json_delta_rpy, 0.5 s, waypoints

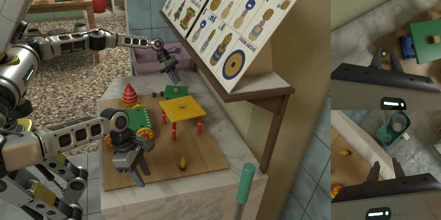R 486 -363 146, 31 -14 -94, -42 -91 0, 36. L 689 305 88, 44 -36 -82, -63 -77 0, 26. Base. Camera 490 -916 775, 9 81 -58, 99 -12 -1

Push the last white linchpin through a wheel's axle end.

{"left": {"position": {"x": 5.4, "y": -1.9, "z": -36.5}, "rotation": {"roll": 0.2, "pitch": -0.1, "yaw": 0.1}}}
